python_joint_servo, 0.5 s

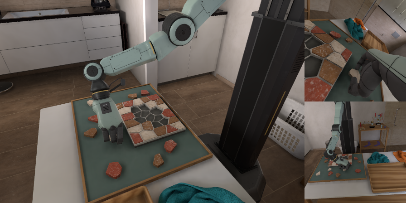R joints 7 40 34 37 -82 -107, 656 51 18, 0 1 -100, -4 100 1, 16, tips 22 30 129, 23 79 131, 8 52 90, -14 48 80. Torso joints 693. Base. Camera 713 590 554, -30 -77 -57, -93 37 -1
arm.servo_j([0.122, 0.692, 0.590, 0.654, -1.439, -1.870])
arm.gripper.move(0.016)
arm.move_thumb(0.022, 0.030, 0.129)
arm.move_index(0.023, 0.079, 0.131)
arm.move_middle(0.008, 0.052, 0.090)
arm.move_ring(-0.014, 0.048, 0.080)
torso.move(0.693)
base.move(0.000, 0.000, 0.000)

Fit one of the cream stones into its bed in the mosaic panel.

arm.servo_j([0.123, 0.673, 0.654, 0.650, -1.474, -1.844])
arm.gripper.move(0.000)
arm.move_thumb(0.023, 0.040, 0.126)
arm.move_index(0.025, 0.069, 0.127)
arm.move_middle(0.008, 0.052, 0.083)
arm.move_ring(-0.014, 0.048, 0.074)
base.move(0.000, 0.000, -0.001)
